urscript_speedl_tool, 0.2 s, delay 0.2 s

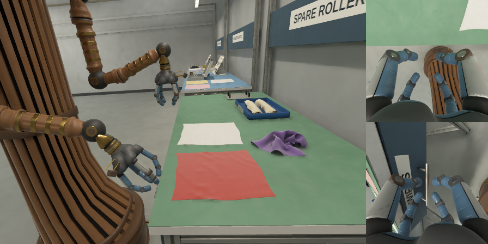R -151 450 605, 65 76 -3, -50 46 74, 42, tips 0 -31 179, 31 0 179, 0 31 179, -31 0 179. L -103 263 1086, 0 100 0, 66 0 -75, 70, tips 0 45 179, 44 0 179, 0 -45 179, -44 0 179. Base. Camera 1186, -2 34 94, 100 7 0

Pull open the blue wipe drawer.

speedl(in_tool([0.002, -0.003, 0.024, 0.00, 0.00, 0.00]), a=5) # right
rq_move(200) # right
set_thumb([0.000, 0.000, 0.000]) # right
set_index([0.000, 0.000, 0.000]) # right
set_middle([0.000, 0.000, 0.000]) # right
set_ring([0.000, 0.000, 0.000]) # right
speedl(in_tool([0.000, 0.000, 0.000, 0.00, 0.00, 0.00]), a=5) # left
rq_move(164) # left
set_thumb([0.000, 0.000, 0.000]) # left
set_index([0.000, 0.000, 0.000]) # left
set_middle([0.000, 0.000, 0.000]) # left
set_ring([0.000, 0.000, 0.000]) # left
set_base([0.000, 0.000, 0.00])
